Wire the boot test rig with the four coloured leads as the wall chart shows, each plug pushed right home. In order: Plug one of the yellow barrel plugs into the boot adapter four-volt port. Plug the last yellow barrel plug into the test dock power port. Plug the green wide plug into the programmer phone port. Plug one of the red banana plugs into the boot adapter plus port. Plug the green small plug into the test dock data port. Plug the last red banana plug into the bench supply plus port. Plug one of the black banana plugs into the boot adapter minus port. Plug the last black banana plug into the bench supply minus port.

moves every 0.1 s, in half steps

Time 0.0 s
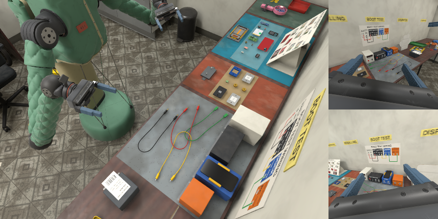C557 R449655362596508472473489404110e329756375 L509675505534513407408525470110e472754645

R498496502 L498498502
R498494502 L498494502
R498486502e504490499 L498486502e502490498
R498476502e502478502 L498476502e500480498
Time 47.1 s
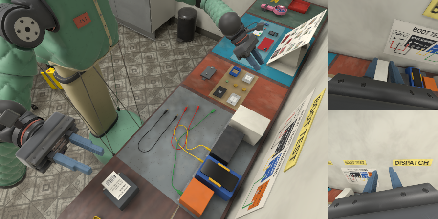C557 R467601287592510463464489407032e348701313 L599659409565559452441500419032e552663556

R551536515503488506500e533512503
R564544519503484508500e535510501
R575556527503482510500e539510502
R584564536504478512500e543510504
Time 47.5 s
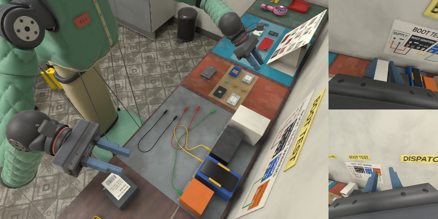C557 R481612290595516474475490404032e354704314 L599659409565559453441500419032e552663556

R591572543504476512500e545512503
R599580554502474514500e549512505
R605588565502472514500
R611594578502468514500
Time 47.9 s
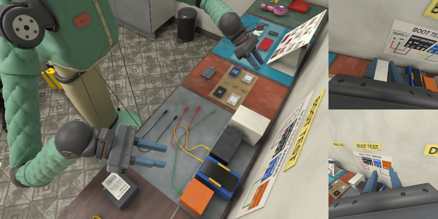C557 R503629301596526492494490401032e363706316 L599659409565559452441500419032e552663556

R613604592502466516500
R613610606502466516500
R607614619502464514500e569512512
R599614629500462514500e564508508 L496498503
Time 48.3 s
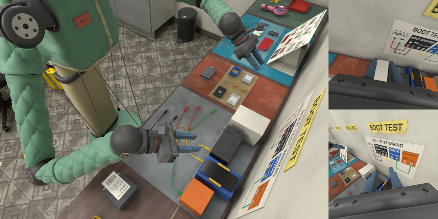C557 R527653323592536516520492402032e376709318 L599659410565559452441500419032e552663556

R592618638500462514500e568504510
R583620645498462514500e571504513
R569622649496462513500e569504514
R558624655496462513500e569504514
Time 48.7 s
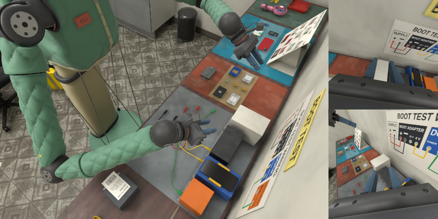C557 R545679353580545539547494412032e388710321 L599659410565559452441500419032e552663556

R546624655496464513500e569500514
R533618651496464513500e567498514
R519616641496466511500e563496515
R508612634496468511500e561496515
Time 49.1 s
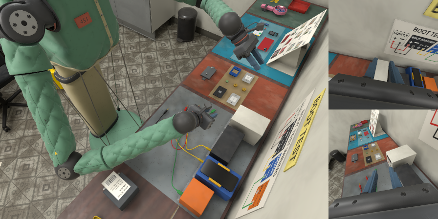C557 R554706385563553557568497427032e401710324 L599659410565559452441500419032e552663556

R498604620493470509500e557494514
R491598611493472509500e553494514
R485590597493476507500e548494513
R480584584493478507500e545494513
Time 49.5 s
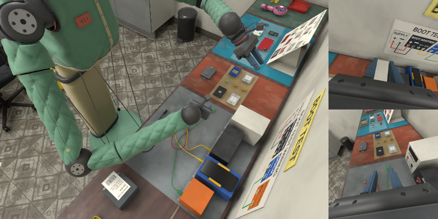C557 R553728409547560565582498442032e410709326 L599659410565559452441500419032e552663556

R481574572495480507500e542494512
R480564558495482505500e538494510
R479554548495486505500e532496509
R481540537496488503500e528496510
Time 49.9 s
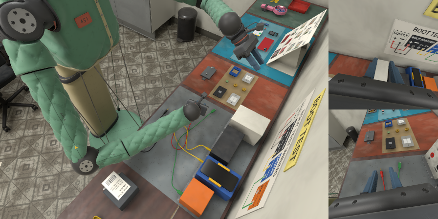C557 R549743423536564568589500454032e416708328 L599659410565559452441500419032e552663556

R486528526498492502500e522496509
R490518514498494502500
R493506507
hold
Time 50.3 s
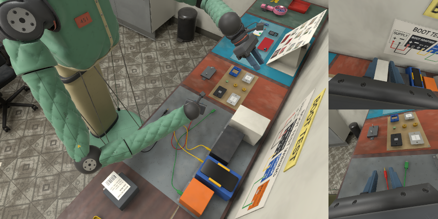C557 R547748427532566569591500458032e418708329 L599659410565559452441500419032e552663556

hold
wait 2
R498498498
R497498496
R497498494
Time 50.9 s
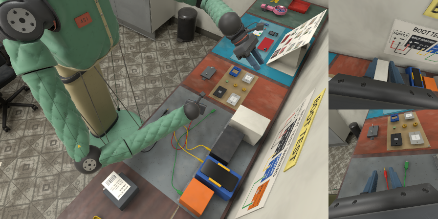C557 R547748426532566569591500458032e418708329 L599659410565559452441500419032e552663556

hold
hold
hold
R499508506
R502522510
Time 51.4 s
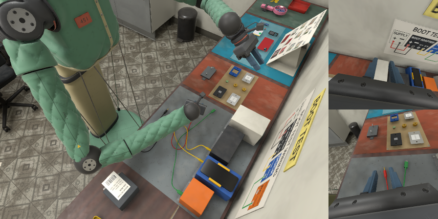C557 R547748426532566569591500458032e418708329 L599659410565559452441500419032e552663556

R502536514
R502542516500502500500
R502546516
R502546512
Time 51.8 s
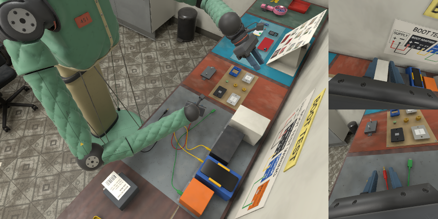C557 R549758430532565569590501457032e419711334 L599659410565559452441500419032e552663556

R501540506
R498530502
R498516500
hold
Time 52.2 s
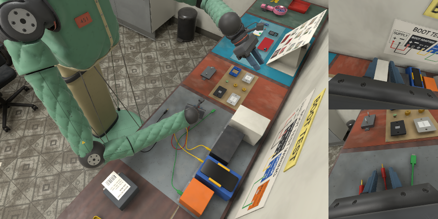C557 R549765430532566568590500457032e419713336 L599659410565559452441500419032e552663556

hold
hold
R496498499500500498468
hold
hold
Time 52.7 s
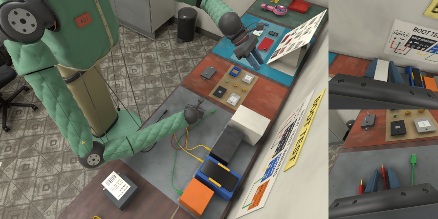C557 R549765430533565568590500457015e418713336 L599659410565559452441500419032e552663556

R498496500
hold
R498496500
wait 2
R491486505
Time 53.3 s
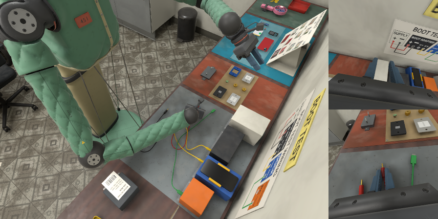C557 R549765430532565568590500457010e419713336 L599659410565559452441500419032e552663556

R485470508
R476446514508504499500
R470430515517508495500
R473432510533516489500
